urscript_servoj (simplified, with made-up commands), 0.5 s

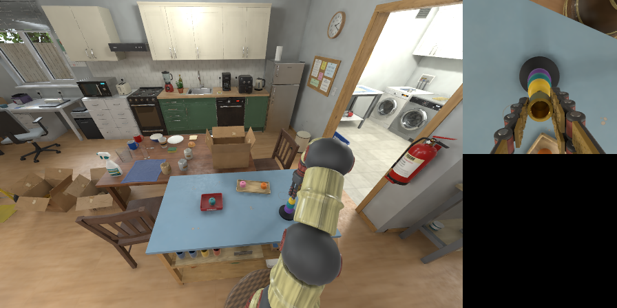R joints 58 21 29 82 1 48 -55, 363 -520 217, 0 1 -100, 5 100 1, 30. Torso joints 334. Base. Camera 50 138 1000, 67 -42 -61, -53 -85 0
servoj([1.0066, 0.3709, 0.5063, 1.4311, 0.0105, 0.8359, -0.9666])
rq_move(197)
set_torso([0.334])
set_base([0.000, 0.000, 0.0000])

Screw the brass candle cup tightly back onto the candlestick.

servoj([1.0055, 0.3805, 0.5117, 1.4284, 0.0103, 0.8236, -0.9658])
rq_move(255)
